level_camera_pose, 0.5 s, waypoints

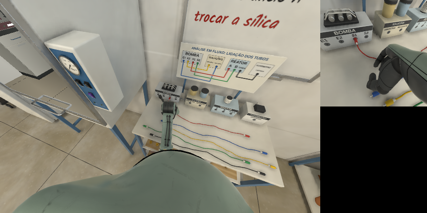R 53 710 494, -40 89 23, 84 27 47, 12, tips 22 34 129, 23 78 130, 8 52 89, -13 48 80. Base. Camera 756, 0 79 62, 100 0 0
R513677374460589523584527547012t500500500i500500500m500500500r500500500 B500500500

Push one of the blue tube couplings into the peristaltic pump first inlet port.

R512680362469593517568510572012m500501500
